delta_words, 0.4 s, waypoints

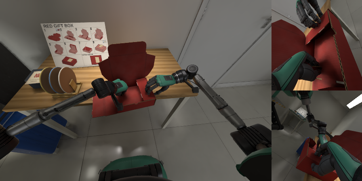R 101 419 325, -50 86 -8, -85 -51 -15, 31, tips 15 27 124, 21 71 125, 4 75 125, -12 72 122, -27 74 109. L -85 466 355, -21 93 28, -73 4 -68, 0, tips 16 -39 124, 22 -50 124, 5 -51 125, -13 -52 120, -26 -51 108. Base. Camera 1245, 2 77 63, 100 -2 0

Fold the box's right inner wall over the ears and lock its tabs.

R left 7 down 3 tipaway 6 cw 1 tipright 9 close 14t500504499i500499500m500500500r500499500l500499500 L left 1 down 10 near 2 tipnear 1t505464481i497517491m500509495r500501500l502505498 B500500500
